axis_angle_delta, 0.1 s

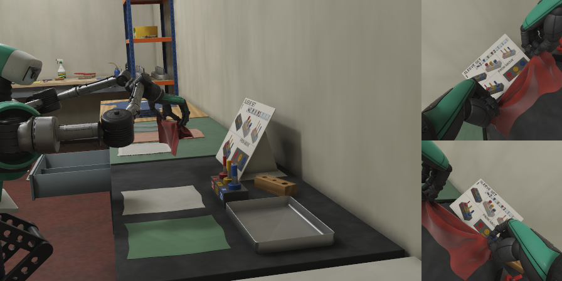R 690 -43 228, 28 2 -96, 96 1 28, 0, tips 20 55 117, 22 67 126, 5 43 121, -13 51 122, -28 54 109. L 714 146 228, 24 -9 -97, -88 40 -25, 0, tips 17 -34 124, 21 -48 125, 3 -46 125, -12 -47 122, -28 -49 109. Base. Camera -170 -1778 526, 49 85 -19, 86 -50 -5

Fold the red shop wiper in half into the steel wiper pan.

right position: 3.6 -4.1 -0.1; rotation: 0.07 -0.57 0.82 7.4; gripper: 0.0; thumb: 0.0 1.8 -1.1; index: -0.2 -2.5 -0.9; middle: 0.0 -0.2 -0.2; ring: 0.0 0.0 0.0; little: 0.0 0.1 0.0
left position: 2.0 -4.4 0.0; rotation: -0.13 -0.52 0.84 8.3; thumb: 0.4 -3.8 -1.9; index: -0.3 2.2 -1.2; middle: 0.2 1.0 -0.5; ring: 0.0 0.0 0.0; little: 0.0 0.0 0.0
base: 0.0 0.0 0.0
